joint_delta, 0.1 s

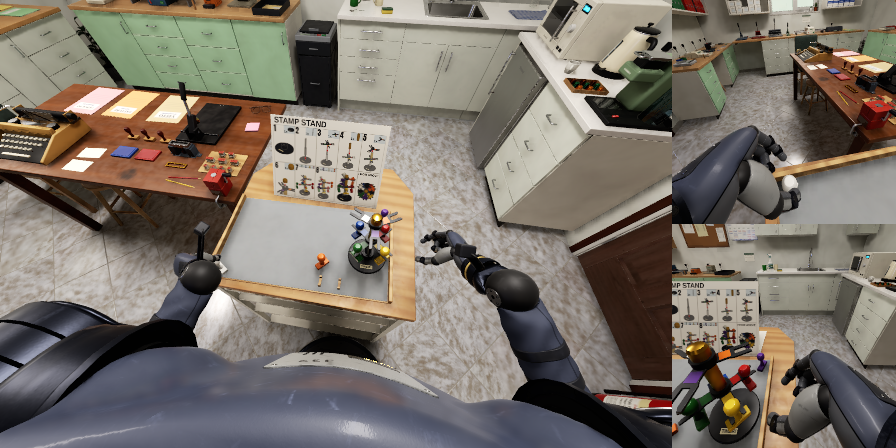R joints -18 32 -5 135 25 -58 57, 411 -179 185, 18 57 -80, 96 -29 1, 26, tips 15 19 124, 15 76 126, 6 44 74, -10 40 66, -21 40 59. L joints -31 24 5 129 -22 -82 120, 339 422 112, 53 6 -85, 11 -99 0, 26, tips 15 -19 124, 15 -76 126, 6 -44 74, -10 -40 66, -21 -39 60. Torso joints 879. Base. Head 8 57. Camera 119 10 716, 54 7 -84, 14 -99 0

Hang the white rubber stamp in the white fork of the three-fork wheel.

R500500500500499500500500t500499500m500500500l499500499 L499498498494496506502501t500500500i500500500m500500500r500500500l500500500 B500500500
